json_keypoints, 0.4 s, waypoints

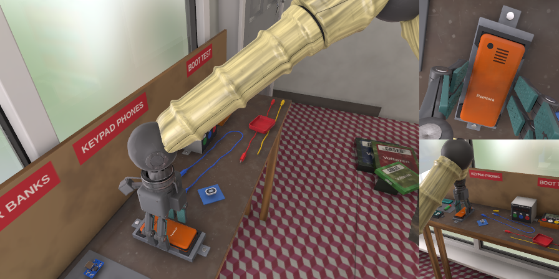R 746 -16 817, 0 0 -100, 12 -99 0, 66. Camera 458 254 1343, 43 -68 -59, -85 -52 -2
{"arm": {"points": [746.3, -16.6, 937.4, 740.8, 26.3, 817.5, 751.4, -59.0, 817.3]}}

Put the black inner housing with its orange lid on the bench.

{"arm": {"points": [746.5, -16.6, 937.0, 742.3, 16.4, 817.1, 750.5, -49.1, 816.9]}}
